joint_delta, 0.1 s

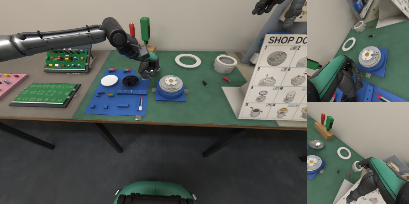R joints 143 64 -96 103 89 -85 39, 542 -274 1101, 1 0 -100, 100 0 1, 96, tips 15 -12 123, 21 106 124, 4 106 125, -13 107 122, -28 104 102. L joints 111 40 -97 99 86 -51 17, 577 37 875, -2 -1 -100, -71 71 0, 0, tips 18 -35 106, 19 -53 108, 7 -44 67, -10 -42 59, -21 -41 54. Torso joints 153. Base. Head 3 37. Camera 191 4 1184, 62 4 -78, 4 -100 -1

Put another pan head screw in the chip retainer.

Rt500500500i500500500m500500500r500500500l500500500 L496411513435496493529500t500498498i501504498m500500500r500500500l501501500 B500500500 E500499
